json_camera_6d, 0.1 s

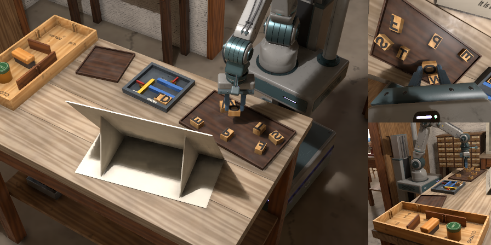R 162 -51 1653, 2 70 71, -100 -1 4, 37. Camera 1224, -2 -70 -71
{"arm": {"position": [0.162, -0.051, 1.653], "rotation": [-0.037, 0.712, -0.702, -0.999, -0.012, 0.040], "gripper": 0.037}}

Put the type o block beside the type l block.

{"arm": {"position": [0.102, -0.081, 1.663], "rotation": [0.185, 0.697, -0.692, -0.982, 0.145, -0.116], "gripper": 0.027}}
